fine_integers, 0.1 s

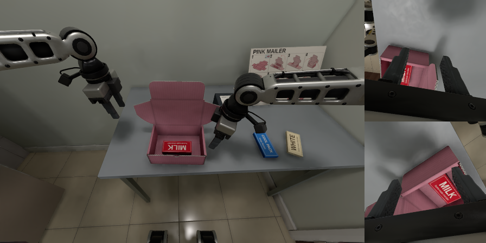R 387 -120 128, 4 18 -98, -92 39 3, 81. L 451 228 199, -1 -7 -100, 100 -2 0, 50. Base. Head 0 49. Camera 118 0 513, 66 0 -75, 0 -100 0
38742,-12049,12782,-16515,25079,1853,8074,45132,22790,19893,22098,21640,-847,5048,0,0,0,13,8491

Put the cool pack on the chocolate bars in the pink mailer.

38639,-17405,12589,-13783,26964,1522,8074,45126,22775,19860,22103,21644,-834,5048,15,-1,0,7,8487
